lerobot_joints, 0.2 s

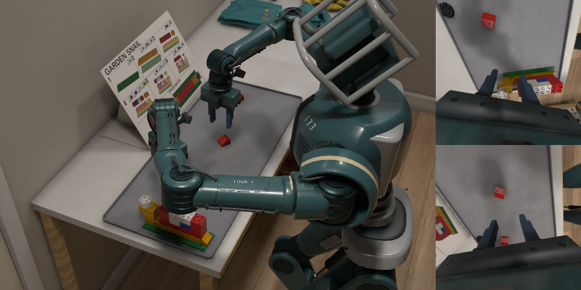R joints 89 56 -91 117 -91 89 -13, 401 -224 132, 0 0 -100, -96 28 0, 46. L joints 92 16 -95 85 92 -87 -55, 482 28 131, 0 2 -100, -83 55 1, 46. Torso joints 355. Base. Camera 73 1073 1188, 19 -73 -65, -97 -25 -1
{"right_j1.pos": 89.1, "right_j2.pos": 56.3, "right_j3.pos": -91.0, "right_j4.pos": 117.1, "right_j5.pos": -91.0, "right_j6.pos": 88.9, "right_j7.pos": -12.9, "right_grip.pos": 42, "left_j1.pos": 92.1, "left_j2.pos": 16.1, "left_j3.pos": -94.9, "left_j4.pos": 84.9, "left_j5.pos": 92.0, "left_j6.pos": -86.8, "left_j7.pos": -54.8, "left_grip.pos": 41, "t1.pos": 355.1, "forward.pos": 0.0, "left.pos": 0.0, "turn_left.pos": 0.0}

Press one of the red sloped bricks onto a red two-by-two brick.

{"right_j1.pos": 89.4, "right_j2.pos": 64.0, "right_j3.pos": -92.8, "right_j4.pos": 115.2, "right_j5.pos": -91.5, "right_j6.pos": 87.4, "right_j7.pos": -36.0, "right_grip.pos": 42, "left_j1.pos": 89.5, "left_j2.pos": 4.8, "left_j3.pos": -95.4, "left_j4.pos": 73.9, "left_j5.pos": 90.5, "left_j6.pos": -85.2, "left_j7.pos": -54.4, "left_grip.pos": 41, "t1.pos": 356.2, "forward.pos": 0.0, "left.pos": 0.0, "turn_left.pos": 0.0}
